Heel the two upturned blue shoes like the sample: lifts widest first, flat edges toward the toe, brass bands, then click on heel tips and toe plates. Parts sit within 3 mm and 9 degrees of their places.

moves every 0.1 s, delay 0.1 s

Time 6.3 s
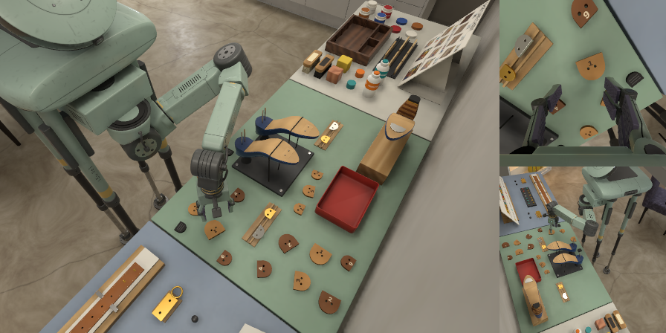C554 R478713360500600501404500471072e490646449

R496509485499483499500e508499482
R498503493499491499500
hold
R500500500
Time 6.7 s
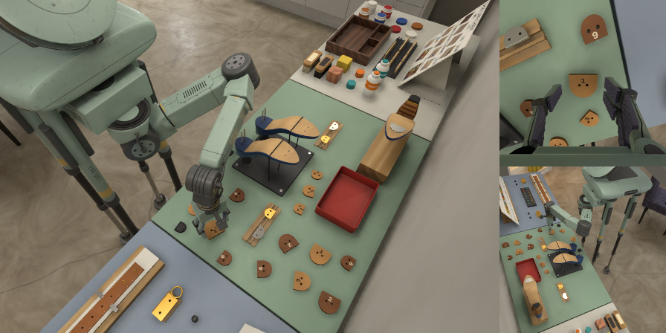C554 R476718352500600500417500444072e495646440

hold
hold
hold
R500505500
R500510500
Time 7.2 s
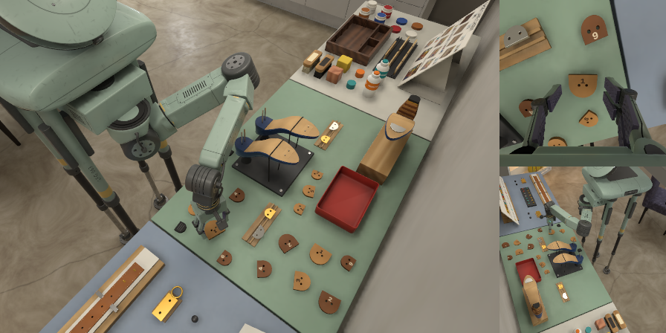C554 R476718352500600500417500444072e495647440

R500516500
R499520501500501500500
R499517501
R500512500500500500479
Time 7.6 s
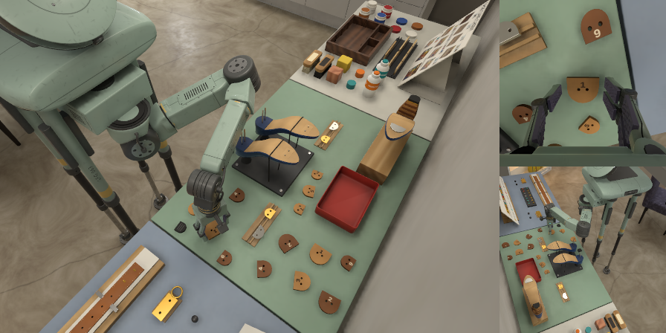C554 R476724353500600500417500445072e497649440

R500506500
R500503500
hold
hold
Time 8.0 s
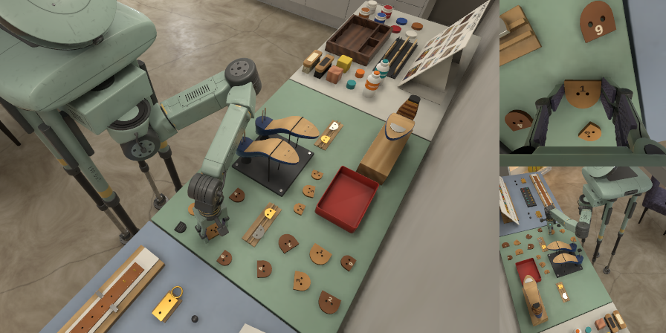C554 R475728353500600500417500445060e497650439

hold
hold
R501495503
R503488508500499500500
